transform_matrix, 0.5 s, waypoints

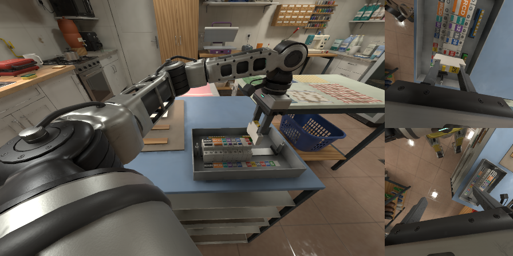R 280 -42 443, 0 0 -100, 0 100 0, 110. L 500 171 152, 0 0 -100, 64 77 0, 43. Base. Head 48 39. Camera 98 64 421, 52 58 -63, 74 -67 0
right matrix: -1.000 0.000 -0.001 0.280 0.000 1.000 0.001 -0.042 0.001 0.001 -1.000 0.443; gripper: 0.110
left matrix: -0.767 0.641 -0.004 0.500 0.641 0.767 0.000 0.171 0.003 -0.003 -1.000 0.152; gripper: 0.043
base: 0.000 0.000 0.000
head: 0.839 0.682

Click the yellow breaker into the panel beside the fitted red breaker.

right matrix: -1.000 0.000 -0.001 0.279 0.000 1.000 0.001 -0.042 0.001 0.001 -1.000 0.443
left matrix: -0.767 0.641 0.000 0.504 0.641 0.767 -0.003 0.163 -0.002 -0.003 -1.000 0.143; gripper: 0.034
head: 0.839 0.680
